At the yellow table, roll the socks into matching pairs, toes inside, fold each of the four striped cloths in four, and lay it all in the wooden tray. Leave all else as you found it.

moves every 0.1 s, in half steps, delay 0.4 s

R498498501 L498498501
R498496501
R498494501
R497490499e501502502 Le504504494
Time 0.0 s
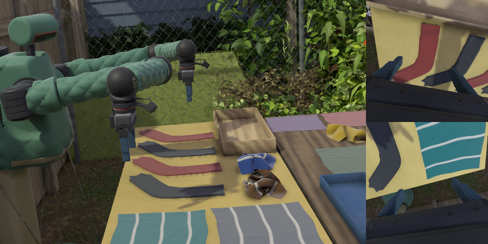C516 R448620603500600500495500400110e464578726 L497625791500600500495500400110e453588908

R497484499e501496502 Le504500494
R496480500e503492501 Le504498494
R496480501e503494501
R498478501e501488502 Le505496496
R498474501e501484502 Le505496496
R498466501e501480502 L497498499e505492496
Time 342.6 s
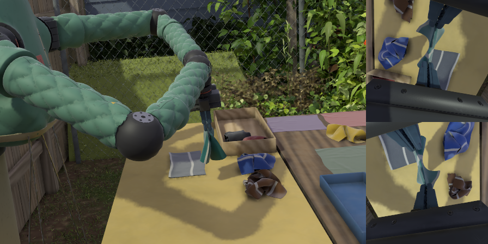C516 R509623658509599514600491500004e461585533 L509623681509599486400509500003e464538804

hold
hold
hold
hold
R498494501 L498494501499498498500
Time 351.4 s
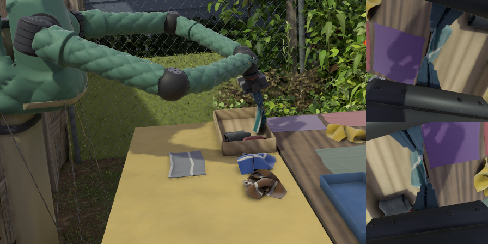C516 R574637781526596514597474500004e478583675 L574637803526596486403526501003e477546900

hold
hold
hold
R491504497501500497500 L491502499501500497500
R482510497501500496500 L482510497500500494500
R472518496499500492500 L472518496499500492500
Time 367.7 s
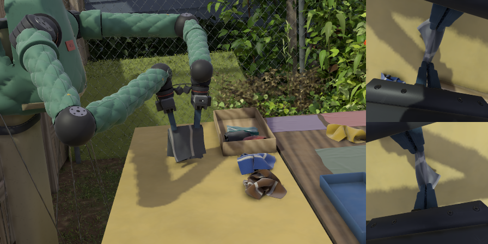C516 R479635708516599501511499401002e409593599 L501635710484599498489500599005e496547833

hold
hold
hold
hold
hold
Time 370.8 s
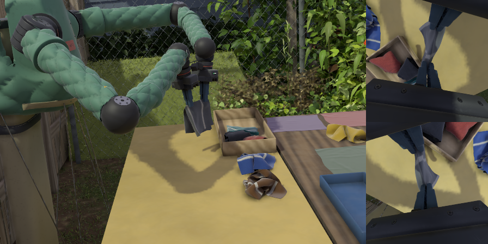C516 R496620737514599510571497430002e441593621 L511620752492599487429503570005e487535882

R544496587497470497500 L526498595499470498500e459508568
R549490583499470496500e555486581 L531490591499470496500e459502561
R548496579498470494500 L530496587499470496500e459504557
R547502575499472496500 L531500583499472496500e463510549
R553492575499476496500 L538492580499476496500e465504543
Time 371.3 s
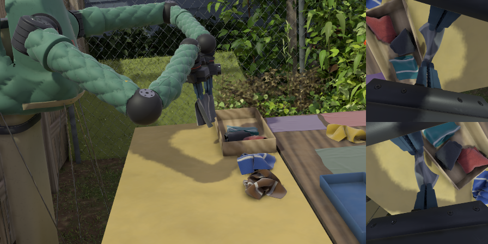C516 R509619762514598512588493454002e458593641 L518620780499599483412507546004e475534904

R555494575500484494500e526496548 L540498580499482496500e471504534
R558502578500486494500e538498587 L545502582501486496500e472512532
R565494578499488496500e536484593 L553494580501488496500e477506526
R563500579499488496500e535486596 L555500579501488496500e483510518
R565500574501490496500e529486591 L558500576501488496500e487510512
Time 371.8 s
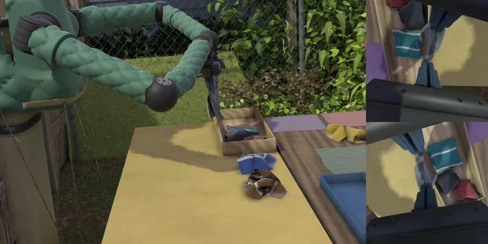C516 R522618783513598513597490478002e470587660 L527618804507598482403511522004e463533920

R568498569501490496500e527482590 L560498569501488496500e495510506
R569498560502488493500 L561498560501488496500e502512499
R570500549502488493500 L564500549500486494500e510512491
R566504536500490494500 L562504535500488494500e519510481
R565520521500492494500 L562520522500492494500
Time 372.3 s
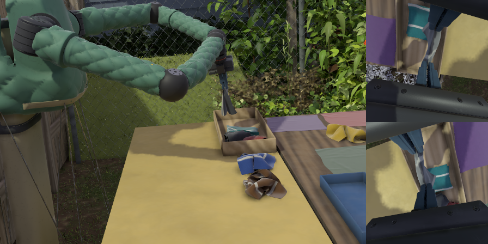C516 R539619805515598514599487490002e479584683 L541619826512598483402514511004e455534929

R565536513499496492500 L563534514500496494500
R566554504501500491500 L565554507499498492500
R565560500501500489500 L565558500501498489500
R553550496501500489500 L552548498501500489500e533534460
R536530495501502489500 L535528497501500489500e526522469
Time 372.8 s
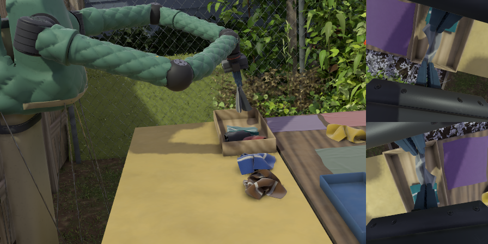C516 R557621818517597516598483500002e483580700 L558622838517597484402518501004e455535928

R517512495 L516512497
hold
hold
L497496499
hold
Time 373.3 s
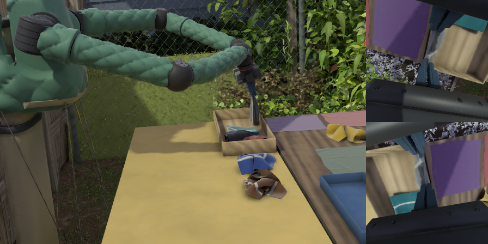C516 R573634819525596516597475500002e483582708 L573635840524596484403525500004e462542921

R499498498
R499498496 L499496496
R498496494
hold
hold
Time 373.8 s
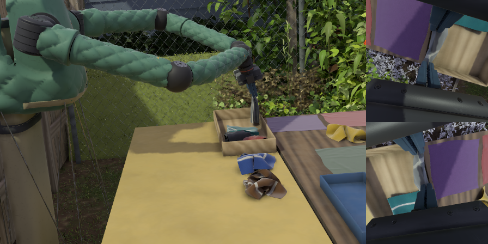C516 R573635819526595516597474499002e482582708 L574635840526595485403526500004e462542921

hold
hold
hold
R491506499499498498500 L491504497499500498500
R484514497499498496500 L484514497498500494500
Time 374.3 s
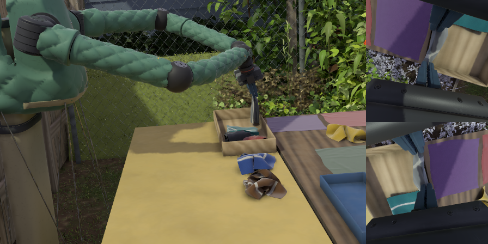C516 R574635818526595516597474499002e482582707 L574635839526595485403526500004e462542920

R476524497499500492500 L477522499499500492500
R470526497499500490500 L468524498499500490500
R463528497499500490500 L461524498499500492500
R462522499499500492500 L460522500499500492500
R460522498500500494500 L460522498499500492500e494512506
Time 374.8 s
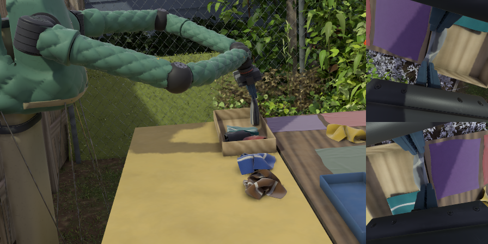C516 R572637818527595516596473500002e482584706 L573637839527595484404527500004e461543921

R458522499500500494500e491520492 L458522499499500492500e492514507
R460522498500500494500 L460522498500500494500
R460522500500500494500 L460524500501500496500
R462526499501500496500 L462526499501500496500
R462528499501500496500 L462528499500500494500
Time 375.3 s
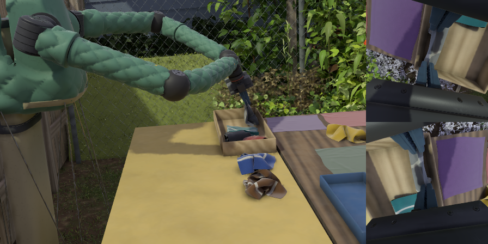C516 R565644818534593515594466500002e479590700 L565643839534593484406534500004e456546927

R462528499500500494500 L461528498500500494500
R464528499 L464528499500500494500
R466530498499500496500 L466528498
R468532498 L466530500
R466532498501500497500 L466532498499500498500e499516498
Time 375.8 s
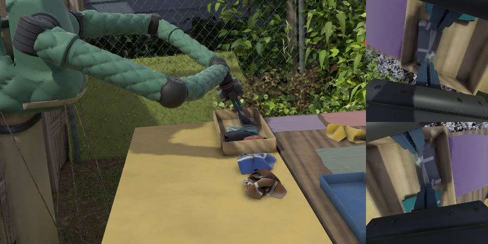C516 R555651818538591516592461500002e476595695 L555651839538591484408539500004e451549931

R468530498501500497500 L468530498
R474526498 L474524498501500497500
R483514499 L482518497
R491506499 L489508499
hold
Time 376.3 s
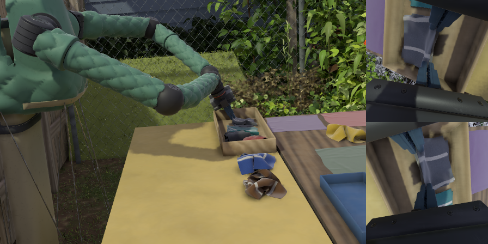C516 R545660818542589515591458500002e473601693 L545660839542589484409542500004e447554934

R497498499 L497496499
R497496499499500498500
hold
R497496499
hold
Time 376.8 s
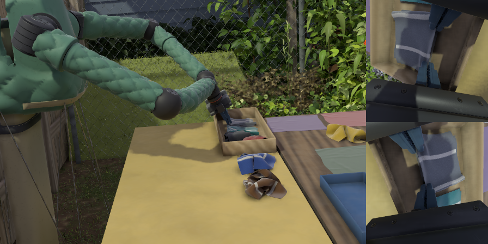C516 R542665818543589515590457500002e471604692 L542665839543589484410543500004e446556934

hold
R497496497
R495496497
hold
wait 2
R496498499 L493496498
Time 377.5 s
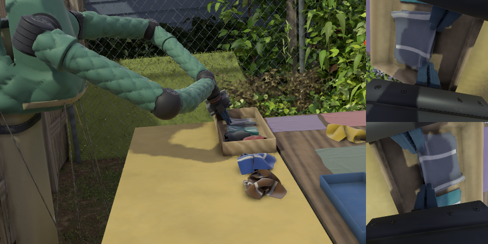C516 R542665818543589515590456500002e471604692 L542665839543589484410543501004e446556934

R491498499 L489498499
L491498499
hold
hold
hold
R494488500501500504516 L494488500499500503514
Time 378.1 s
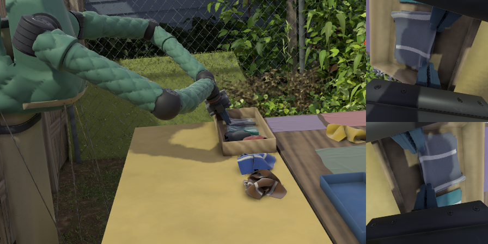C516 R541665818543589515590456500002e471605692 L541665839543589484410543501004e446556935

R491478499500500506500e509486510 L489478499499500504500
R489474499 L489474499501500504500
R487474498501500504500 L489476497501500504500
R487476498501500504500 L487476498499500504500
R491476497499500504500 L487476498499500504500
R493484498 L491484499
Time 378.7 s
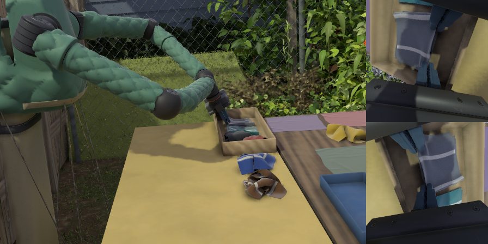C516 R540663818541590515591458500012e472603691 L540663839541590483409542500004e445555935

hold
hold
hold
R495472497501500504526 L495472497501500504522
R490446495501500510500 L491446499501500510500
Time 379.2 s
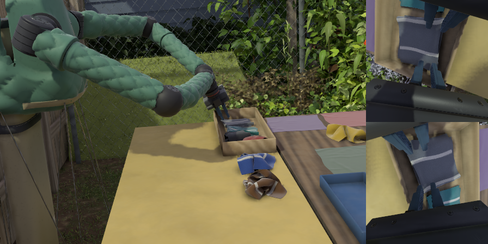C516 R537658818538591515592461500018e473601691 L537658839538591483408539500018e444552937

R489428487501500516500 L489430499501500516500e510462497
R490430476500502519500 L491428497502500518500
R494440462497502518500 L496438487504502518500
R495458451496502514500 L498456473505502515500
R498468434495504512500 L501468456504502513500
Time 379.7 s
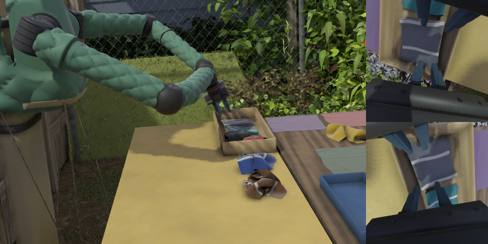C516 R536651817534593515594466500044e474599690 L537651840534593484406534500030e444550937

R499472418497504511500 L500472441506502511500
R499474406497504511500e494480441 L500474427505502509500e561492443
R500476395495504512500e490480436 L501476416506502511500e569492432
R499478391495504512500e486484437 L503480409506502511500e571496425
R498484389495502512500 L503482405506502511500e571502419
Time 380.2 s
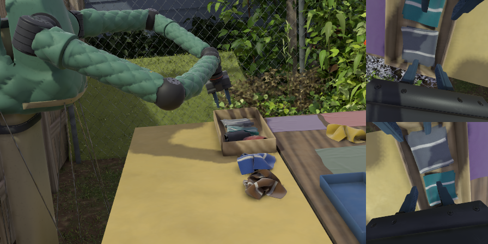C516 R536639805521597512598479498044e475593683 L536639833520597486402521502040e449542934

R500488389495502510500 L503486405506502511500e566504418
R499492391497506509500 L504490408505500509500e565506414
R498496400497514509500 L504494415504496507500e556508419
R497498404498522507500 L508496418504490505500e550512421
R499490406499526504500 L511494415501484504500e551510415
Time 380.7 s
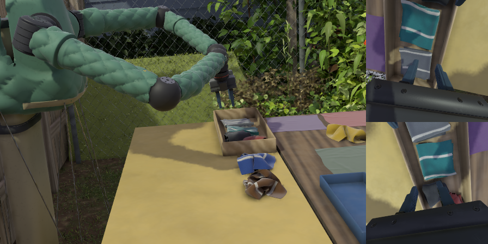C516 R537634777512599508599489496044e471588663 L538635811511599490401511505040e464540919

R496502401497530505500 L512500412501482504500e551514408
R498500400497532505500 L517496409503482503500
R499496398499532504500e463496449 L520494405503482501500
R497498398499532503500e461490451 L520498405503482501500
R496500401499530503500 L521498407501482502500
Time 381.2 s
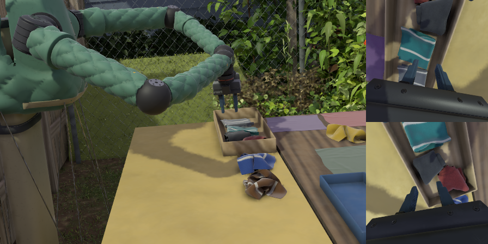C516 R537634751506600505598495479044e463586645 L541634788505600494400505497040e478539899

R495502405499530504500 L521500407501482504500
R499500404497532505500 L525498408501482504500
R499500410497532503500 L525500412503482501500
R498502415497532503500 L523500415503480501500e520520391
R497502419499532503500 L521498420503480501500e517518390
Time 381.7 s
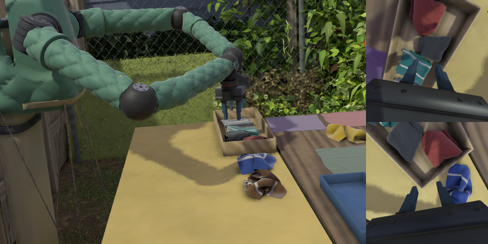C516 R537635727504600503589497455044e453585629 L546634766504600497402503482040e489541876

R499500425499530503500 L520498424501482502500e512518398
R502502432499530503500 L517500429501482502500
R503504438499532503500 L517500436500482500500
R503512442499532503500e488500489 L515506441500482500500
R501518445498534501500 L513514443499482498500
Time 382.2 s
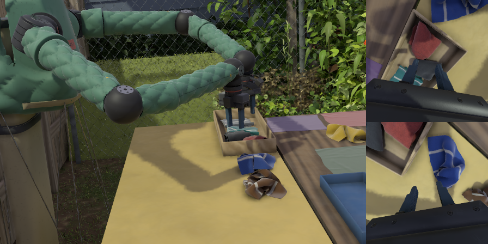C516 R538636701501600501570500429044e442584618 L554635740500600500407500464040e495544850

R502522447499534498500 L512518444499482498500
R503528449499532498500 L512522446499484498500
R504530453500532500500 L511524448500484500500e487534412
R504532461500532500500 L511526455500484500500
R504528472500526500500 L508520466499486498500
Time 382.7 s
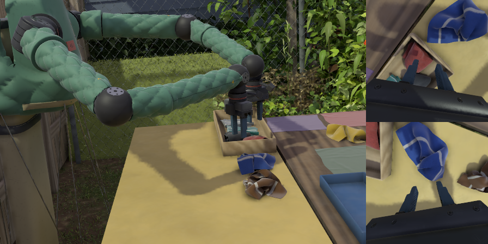C516 R539640684499600500546500411044e436583611 L559638723500600500414500449040e496548831

R501516483500518500500 L503514478499490498500
R499506492 L501504491
hold
hold
hold
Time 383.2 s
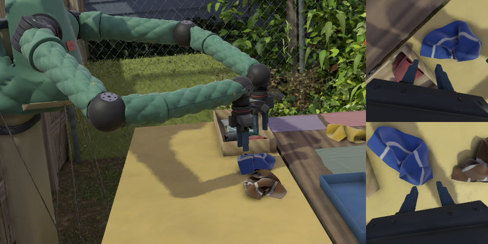C516 R541648674499600500522500402044e431586609 L562645711500600500422500437040e495554815

L498496501
hold
R499496504 L499496503
hold
hold
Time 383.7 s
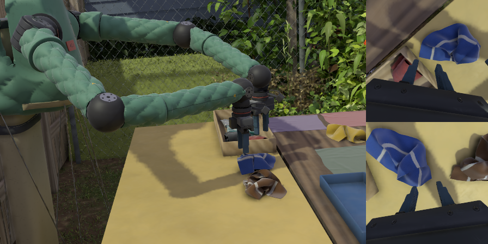C516 R541649673499600500519500402044e431587609 L563645710500600500423500437040e494555813

R497496505
hold
hold
R497498505504502501494 L497502503
R497504509511502501500 L497508503
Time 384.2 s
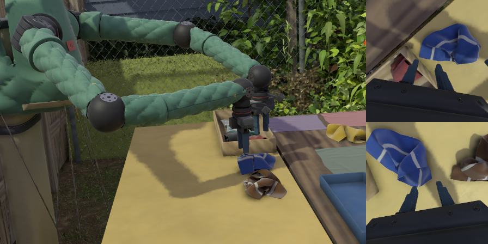C516 R541649673499600500519500402044e431587609 L563645710500600500423500437040e494555813

R498510513517500501500 L495516504
R499514515521500502500 L494522502500498500500
R499516515522500503500 L494528502
R497520516525500505500 L496530501
R498520513525500505500 L495530504e489530466
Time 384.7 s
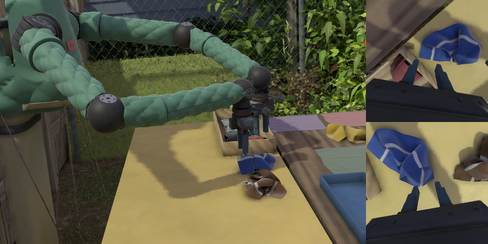C516 R540650674499600505518505402038e431587609 L563647710500600500423500437040e494555813

R499522509524502503500 L495532504e488530464
R497522505520502502500 L497534503
R497526503518500503500 L496538501499500498500
R499528503515500501500 L497540503
R498530501511500501500 L495542504
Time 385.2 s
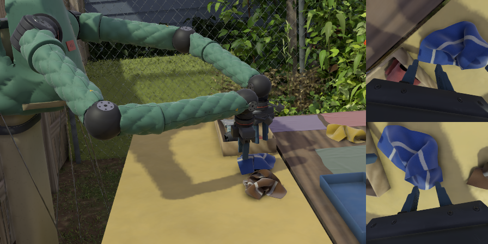C516 R541656678495596526518527405038e428593610 L562655710499600500423500436040e493560811

R498524501509500501500 L497534503
R498516501 L497522503
R498506501502500499500 L497510503
hold
hold
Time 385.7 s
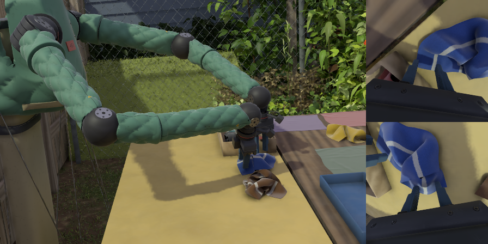C516 R540664678493592539517540410038e426598611 L562666710500600500423500436040e491567809

hold
hold
R499500503 L499498503
L499500503
R497502505 L496502501
R497502505 L496500501
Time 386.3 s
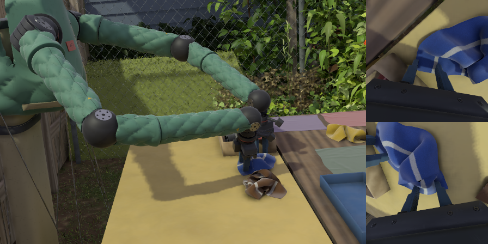C516 R540665678493591541517542411038e425599612 L562669710500600500423500436040e491569808

hold
hold
hold
L497498503
R499500503 L499500503
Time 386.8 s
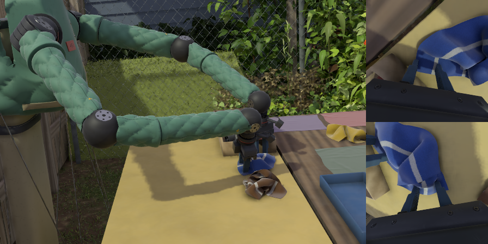C516 R540667678493591541517542411038e425600612 L562670710500600500423500436040e490570808

R497502505 L499502503
R497502505 L496502501
hold
R499500503
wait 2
R496500501 L497502503500500500490
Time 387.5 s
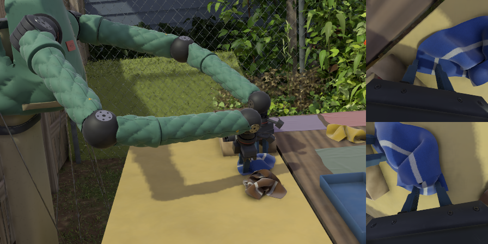C516 R540667678493591541517541411038e425600613 L562670710500600500423500436040e490570807

R491502499498500501500 L497502503500500500490
R486502496496500499500 L497502503500500500490
R483504493494500500500 L497500503500500500490
R480504490494500500500 L496500501500500500490
R477504488492500501500 L498502501500500500490
R477504488491500499500 L499502503500500500490
R479504488491500499500 L497500503500500500490
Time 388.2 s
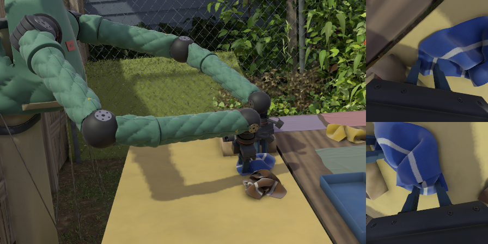C516 R539667678493592540517540410038e425600612 L562670710500600500423500436031e490570807

R480504490494500500500 L497500503500500500494
R485504492496500501500 L499502503500500500495
R488504495496500501500
hold
hold
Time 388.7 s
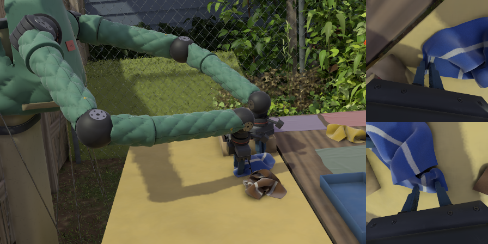C516 R535668675494594534518534408038e421598609 L562670710500600500423500436011e490570807

R496502501
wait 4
R496488501
R499474503
R503460501
R505452503
R516448505502496499500
